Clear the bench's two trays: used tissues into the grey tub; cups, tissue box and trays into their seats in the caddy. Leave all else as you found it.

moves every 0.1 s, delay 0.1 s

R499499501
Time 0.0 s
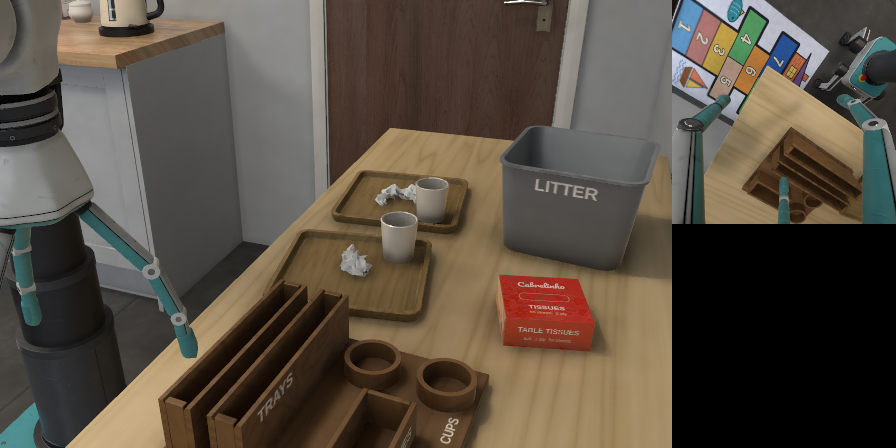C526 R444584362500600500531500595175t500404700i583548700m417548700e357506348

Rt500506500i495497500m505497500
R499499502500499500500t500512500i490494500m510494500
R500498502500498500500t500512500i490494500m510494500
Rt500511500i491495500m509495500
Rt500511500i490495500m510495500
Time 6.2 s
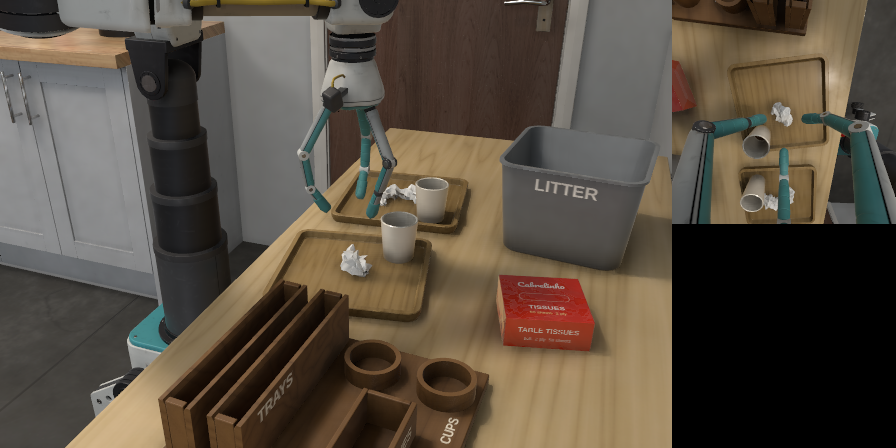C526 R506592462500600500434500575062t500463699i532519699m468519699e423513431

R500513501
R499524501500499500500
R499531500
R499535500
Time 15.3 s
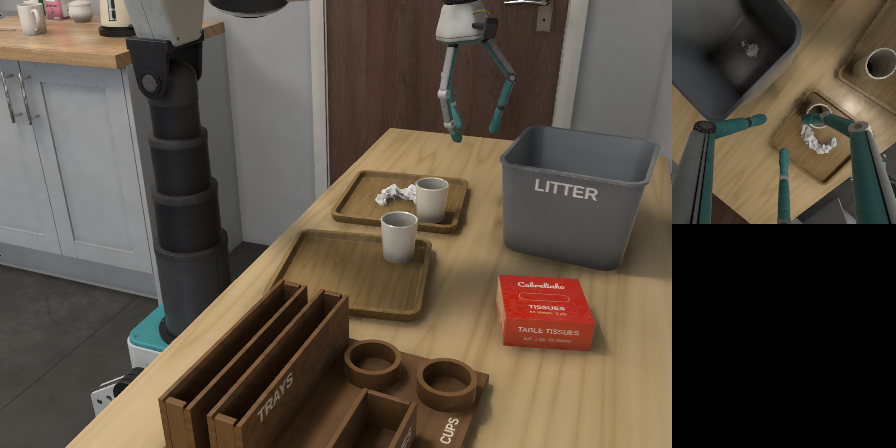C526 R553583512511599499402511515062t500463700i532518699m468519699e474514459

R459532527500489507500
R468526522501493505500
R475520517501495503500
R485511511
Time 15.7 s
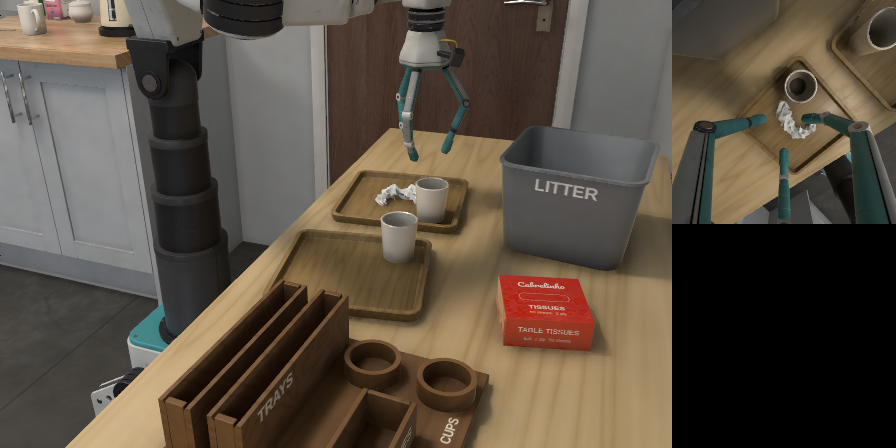C526 R537595523502600500400502500062t500463700i532518699m468519699e473521460

R493505505500499501500
R498501502
hold
hold
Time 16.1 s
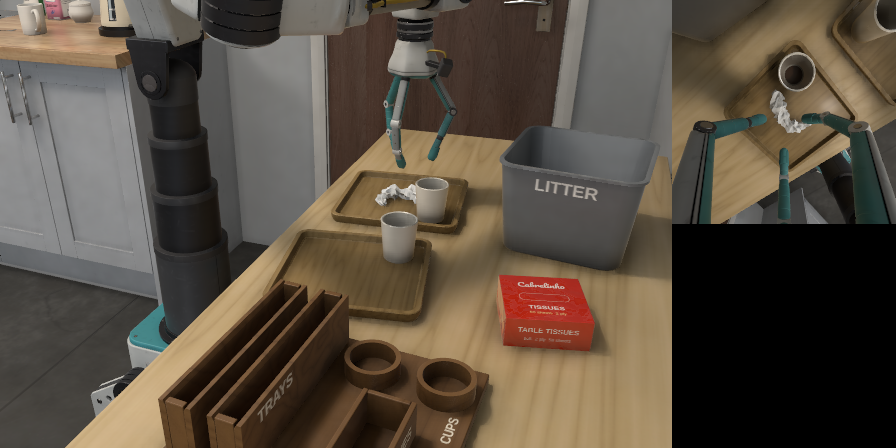C526 R533598525500600500400500498062t500463700i532518699m468519699e472523460

R499506502
R499513502
R499523502
R500528502t500503500i498499500m502499500
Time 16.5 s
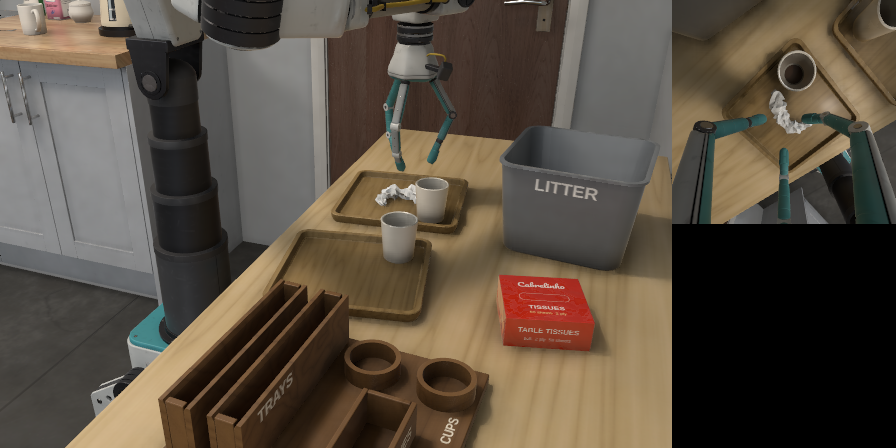C526 R533601525500600500400500498062t500463700i532518699m468519699e472524460

R499530502t500506500i496498500m504498500
R499528501i496498500
R499522501t500506500i496498500m504497500
R499517501t500506500i496498500m504497500
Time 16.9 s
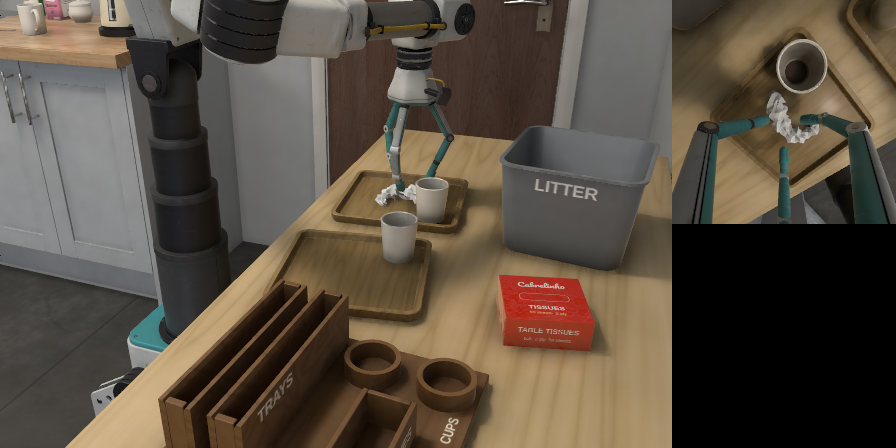C526 R533611525500600500400500498053t500468700i529517699m471517700e472529462

R500510501t500506500i496498500m504497500
R500505501t500506500i496498500m505498500
Rt500506500i496498500m505498500
R499500502t500506500i496498500m504498500
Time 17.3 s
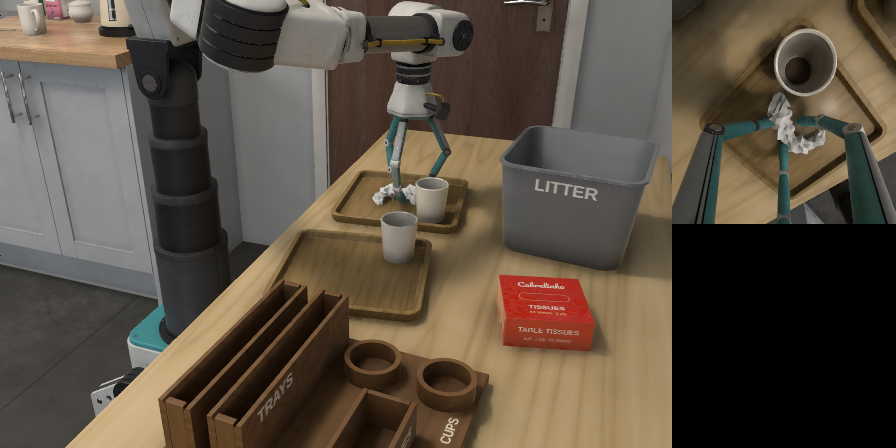C526 R533616525500600500400500498041t500476700i524514699m476514699e471531463

Rt500506500i496497500m504497500
Rt500506500i496497500m504497500
Rt500506500i496498500m504498500
Rt500506500i496498500m504498500
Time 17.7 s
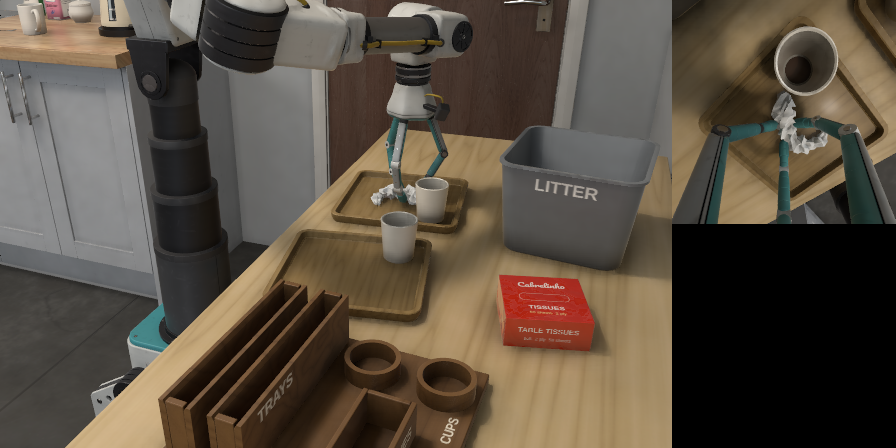C526 R533616525500600500400500498027t500484700i519511699m482510699e471531463

Rt500506500i496498500m504498500
Rt500506500i496498500m504498500
Rt500506500i496498500m504498500
Rt500506500i496498500m504498500
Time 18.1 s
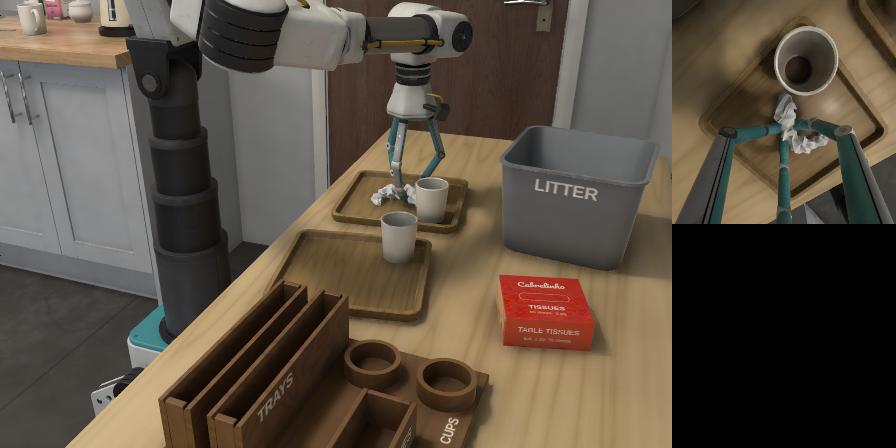C526 R533616526500600500400500498014t500492700i514508699m486508699e471531463

Rt500506500i496497500m504497500
Rt500505500i496497500m504497500
Ri496497500m504497500
Ri495497500m505497500
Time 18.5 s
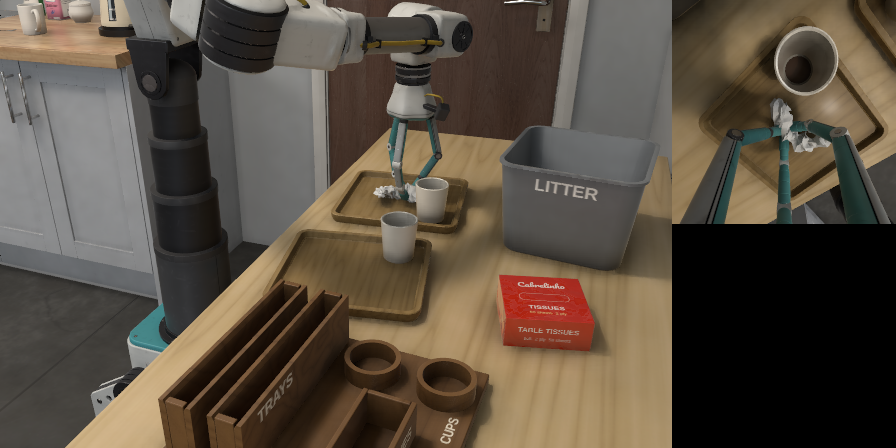C526 R533616526500600500400500498004t500498701i510506700m490506701e471531463

Ri494496499m506496499
Ri494496499m507496499
R500497501i497498498m508496498
R500495501t500509496i492495496m509495496
R500489500t500514494i485492494m515492493
R501483500500499500500t500518492i479488491m521488490
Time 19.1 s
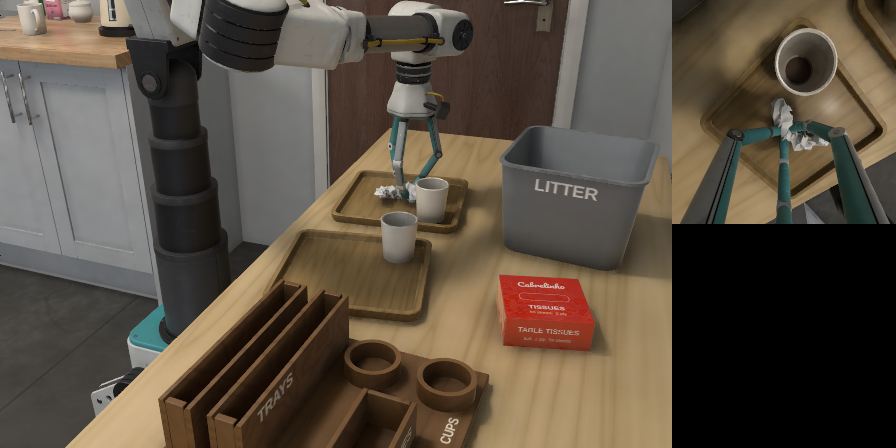C526 R533615525500600500400500498003t500498701i510506700m492505701e471530462

R505473497499497499500t500518492
R510465494498494499500
R517456490497491498500
R523449487496488498500
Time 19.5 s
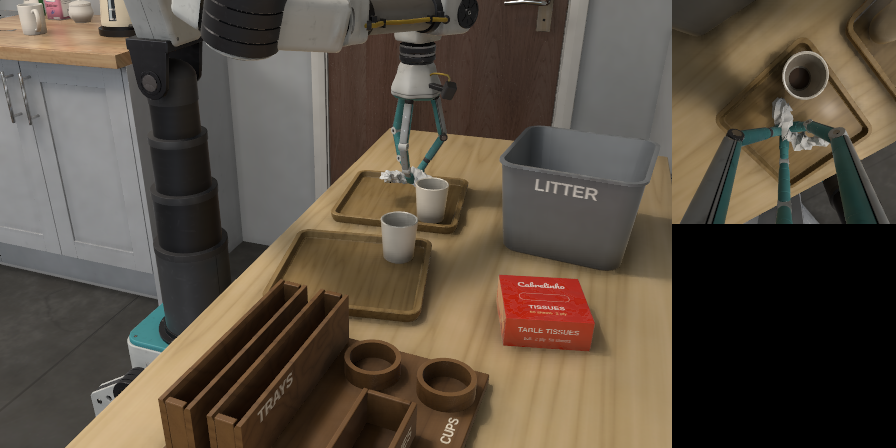C526 R536606524501600499400501493002t500498701i509506700m492505700e472527462

R531446482494484497500
R537447478493481496500
R542452473493477495500
R547458470493475494500
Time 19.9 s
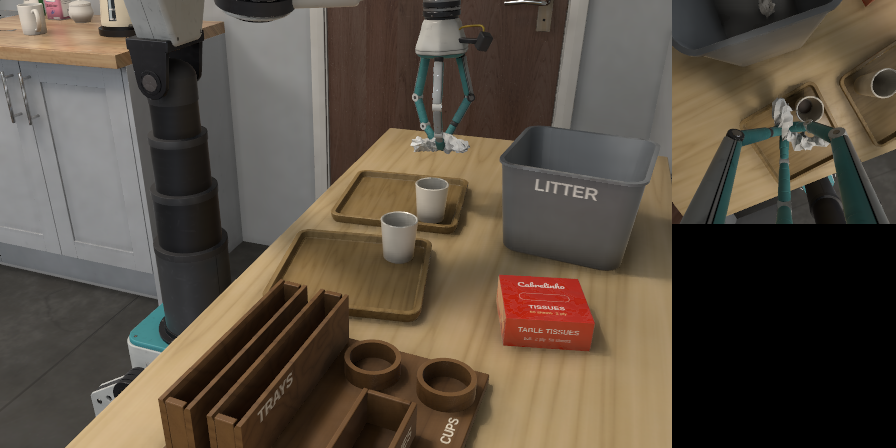C526 R548587516506600493404504473002t500498701i509506700m492505700e476515462

R551467466492473493500
R555475464492472491500
R557484463493470491500
R558490462493470490500
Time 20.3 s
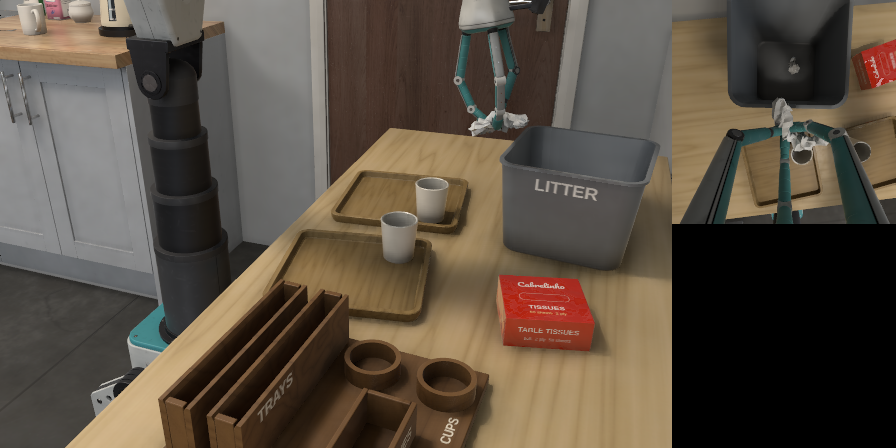C526 R567576503518598488419508442002t500498701i509506700m493506700e479506463

R553494464494472491500
R547496467495475491500
R538497474496480492500
R530499480497484493500
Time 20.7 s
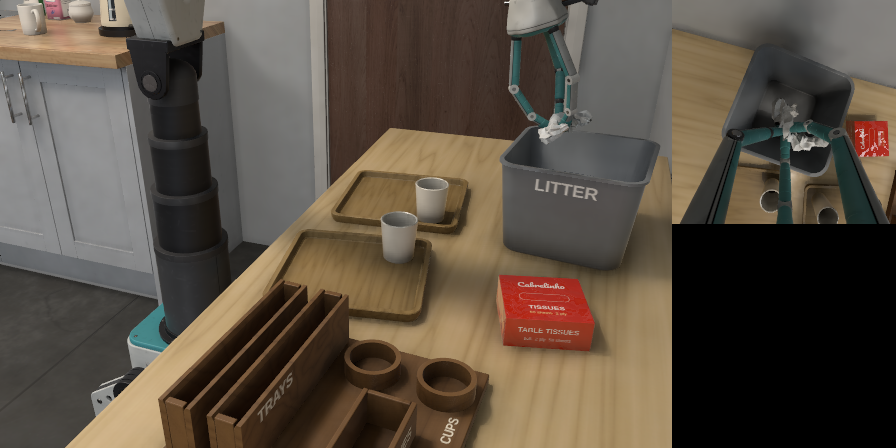C526 R589574489532594491446510416002t500499700i509507700m493506700e481505466

R519499488498490495500
hold
hold
hold
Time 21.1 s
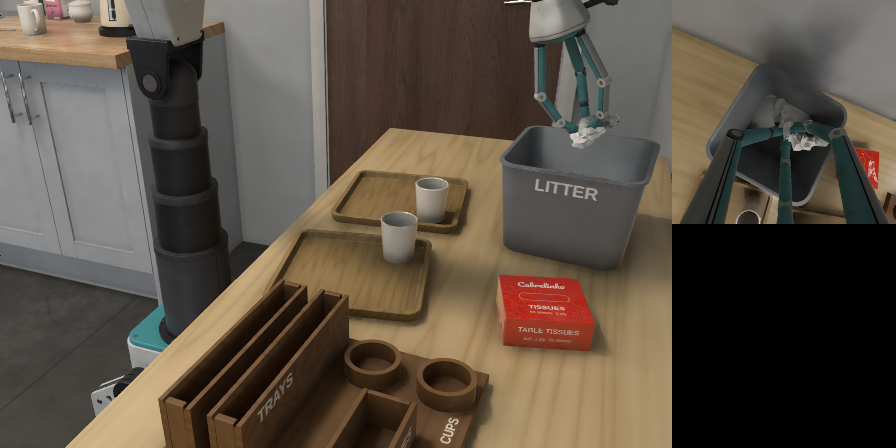C526 R594574486536593492454511412002t500499700i509507700m494506700e482506467

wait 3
R499499502
R499499503
hold
hold
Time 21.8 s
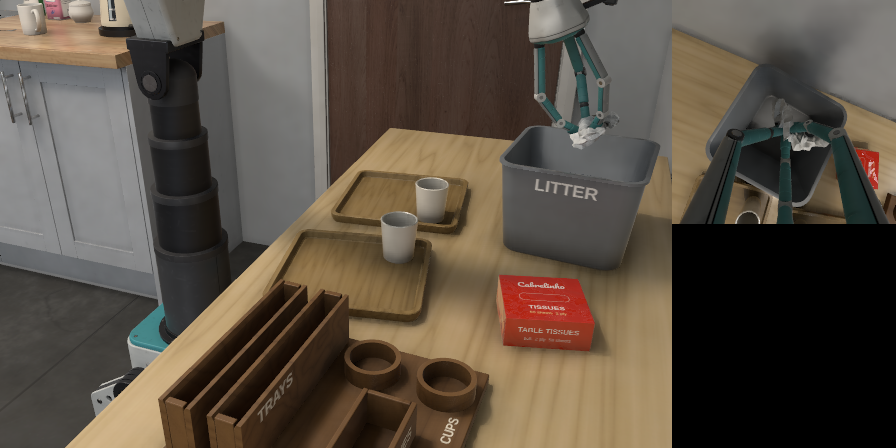C526 R594574486537593492454511412002t500499700i509507700m494506700e482506466

hold
R501506501
R503515500t500509495i486490494m513490493
R505524500t500491498i501499497m497499497
